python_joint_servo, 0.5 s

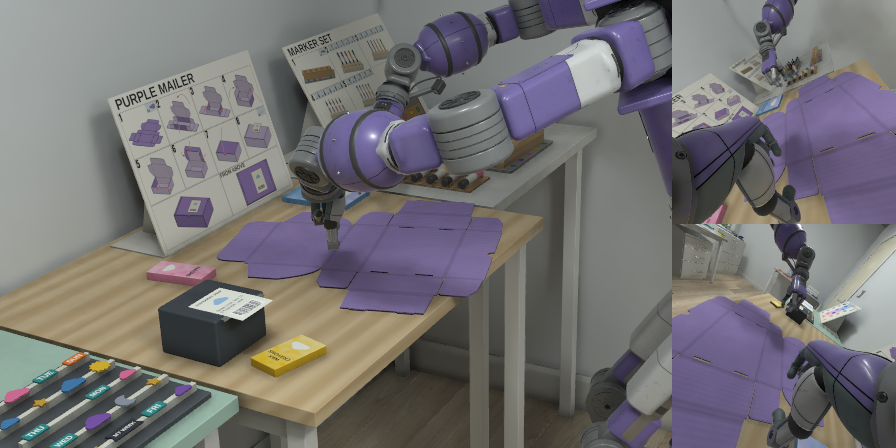R joints 96 52 -89 85 118 -47 -61, 528 -168 867, 2 10 -99, 26 96 10, 30, tips 16 15 109, 16 77 108, 6 43 75, -10 40 66. L joints 96 53 -89 84 119 -48 -63, 530 176 866, 2 -10 -99, -26 96 -10, 29, tips 16 -15 110, 16 -73 108, 6 -44 74, -10 -40 66. Torso joints 436. Base. Camera 42 1823 1548, 26 -90 -36, -96 -26 -5
right.servo_j([1.679, 0.915, -1.553, 1.483, 2.054, -0.819, -1.061])
right.gripper.move(0.030)
right.move_thumb(0.016, 0.015, 0.109)
right.move_index(0.016, 0.077, 0.108)
right.move_middle(0.006, 0.043, 0.075)
right.move_ring(-0.010, 0.040, 0.066)
left.servo_j([1.680, 0.920, -1.552, 1.460, 2.073, -0.837, -1.092])
left.gripper.move(0.029)
left.move_thumb(0.016, -0.015, 0.110)
left.move_index(0.016, -0.073, 0.108)
left.move_middle(0.006, -0.044, 0.074)
left.move_ring(-0.010, -0.040, 0.066)
torso.move(0.436)
base.move(0.000, 0.000, 0.000)

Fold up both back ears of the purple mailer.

right.servo_j([1.544, 0.769, -1.534, 1.232, 2.115, -0.777, -1.261])
right.gripper.move(0.022)
right.move_thumb(0.016, 0.021, 0.106)
right.move_index(0.016, 0.071, 0.107)
right.move_middle(0.006, 0.043, 0.074)
left.servo_j([1.542, 0.773, -1.524, 1.204, 2.132, -0.806, -1.295])
left.gripper.move(0.023)
left.move_thumb(0.016, -0.020, 0.106)
left.move_index(0.017, -0.072, 0.107)
left.move_middle(0.006, -0.043, 0.074)
